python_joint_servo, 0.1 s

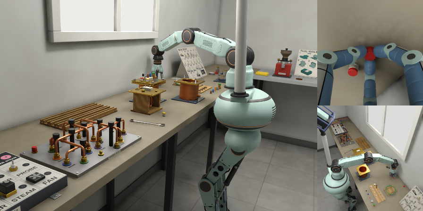R joints 21 65 47 3 63 -22, 627 -247 868, -1 1 -100, 100 -1 -1, 13, tips 0 -14 145, 13 7 145, -13 7 145. Torso joints 304. Base. Camera -350 1601 1306, 44 -85 -28, -88 -47 5
arm.servo_j([0.369, 1.132, 0.816, 0.045, 1.108, -0.379])
arm.gripper.move(0.013)
arm.move_thumb(0.000, -0.014, 0.145)
arm.move_index(0.013, 0.007, 0.145)
arm.move_middle(-0.013, 0.007, 0.145)
torso.move(0.304)
base.move(0.000, 0.000, 0.000)

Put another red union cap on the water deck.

arm.servo_j([0.369, 1.134, 0.812, 0.045, 1.108, -0.379])
arm.gripper.move(0.000)
arm.move_thumb(0.000, -0.011, 0.144)
arm.move_index(0.008, 0.004, 0.143)
arm.move_middle(-0.008, 0.004, 0.143)
